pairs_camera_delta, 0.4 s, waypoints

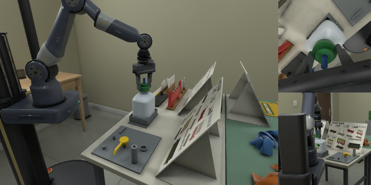R 26 -33 809, 0 93 36, -82 21 -53, 57. Camera 450, 0 -93 -35

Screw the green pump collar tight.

position x=+1 y=+1 z=+0 rotation rx=-0.1 ry=+27.1 rz=+10.5 grip=-10
